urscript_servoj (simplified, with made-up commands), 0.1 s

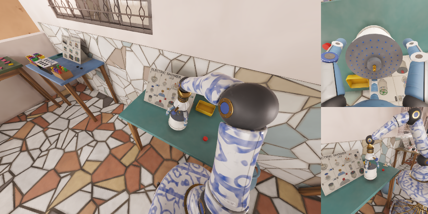R joints -20 23 7 102 -3 54 -13, 466 203 957, 2 2 -100, 74 67 2, 140, tips 0 -78 147, 68 39 147, -67 39 147. Torso joints 505. Base. Camera 14 177 1528, 63 22 -75, 33 -94 0
servoj([-0.3544, 0.3937, 0.1304, 1.7864, -0.0545, 0.9433, -0.2349])
rq_move(3)
set_thumb([0.000, -0.078, 0.147])
set_index([0.068, 0.039, 0.147])
set_middle([-0.067, 0.039, 0.147])
set_torso([0.505])
set_base([0.000, 0.000, 0.0000])

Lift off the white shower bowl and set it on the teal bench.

servoj([-0.3539, 0.3936, 0.1306, 1.7862, -0.0542, 0.9434, -0.2359])
rq_move(24)
set_thumb([0.000, -0.072, 0.146])
set_index([0.062, 0.036, 0.146])
set_middle([-0.062, 0.036, 0.146])
set_base([0.000, 0.000, 0.0002])
